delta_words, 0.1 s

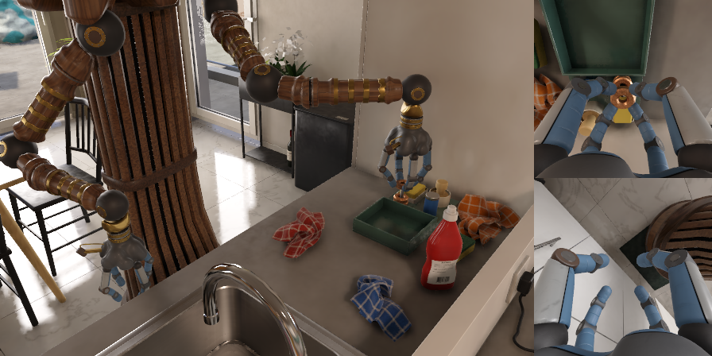R -420 907 1012, 0 100 0, 60 0 80, 70, tips 0 -45 179, 45 0 179, 0 45 179, -45 0 179. L 388 671 1185, 0 100 0, -100 0 -4, 36, tips 0 28 178, 28 0 178, 0 -27 178, -27 0 179. Base. Camera 1686, -1 48 88, 100 3 0

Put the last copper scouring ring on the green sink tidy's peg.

R right 0 tipaway 0 open 1t500500500i500500500m500500500r500500500 L down 5 tipaway 0 close 15t500493497i490500496m499510495r511500495 B500500500
